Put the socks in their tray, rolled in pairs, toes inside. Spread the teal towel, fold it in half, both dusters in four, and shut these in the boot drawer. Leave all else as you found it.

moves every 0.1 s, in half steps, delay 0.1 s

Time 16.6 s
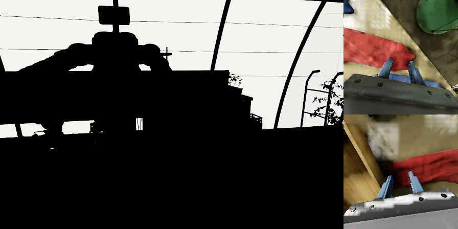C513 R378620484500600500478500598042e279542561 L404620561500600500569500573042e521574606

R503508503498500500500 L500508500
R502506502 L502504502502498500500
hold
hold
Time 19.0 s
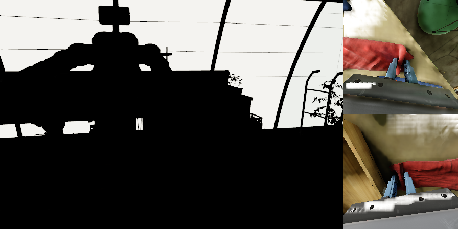C513 R378622484500600499478501597020e280543561 L404622561499600500568501573020e521575607

hold
R502500502500500500493 L503500505500500498493
hold
hold
L502502502
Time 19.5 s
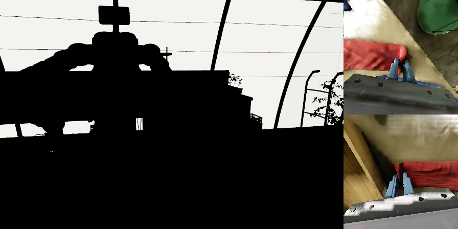C513 R378622484500600500478501597014e280543561 L404622561500600500568500573013e521575606

R500500502500500502493 L502502502502502500493
R500500502500500502493 L502500502502502500493
hold
hold
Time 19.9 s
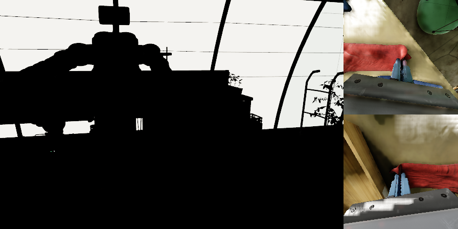C513 R378622484500600500478500597004e280543561 L404622560500600500569500573004e521575606

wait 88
R499486512 L495488497
R497472522e494488499 L488474489
R497460524500500500495 L485462486
R497456522 L486458489
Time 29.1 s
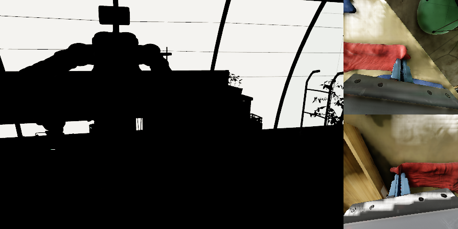C513 R378619487499600499478500597004e277540561 L402619559500600501569500573004e519574604

R498452520 L488454491e485480476
R498452518 L489450493e487478477
R498444516 L489444495e485478476
R497436514 L488438497e486474472
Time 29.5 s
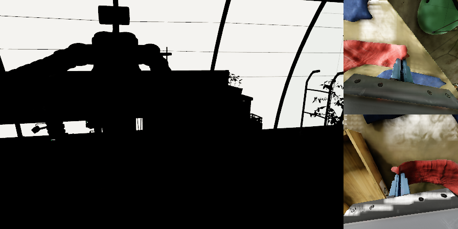C513 R377611490500600499478500597003e274537562 L400611557500600501569500573004e517570600

R495428511 L490430500e495444460
R496422509 L490422500e498432454
R494422509 L492422500e497432458
R494428509 L493428503e499430461
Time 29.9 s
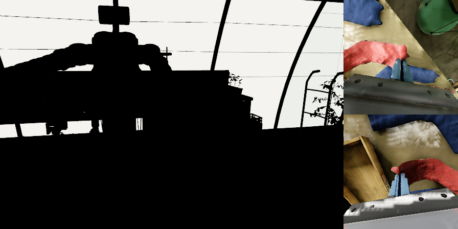C513 R376597492500600499478500597003e271532562 L397597556500600500569500573004e516560593

R496440507 L496440501e499438469
R500456510 L500456502e498464481
R510468510 L509470506
R524480514 L523480509500498500500
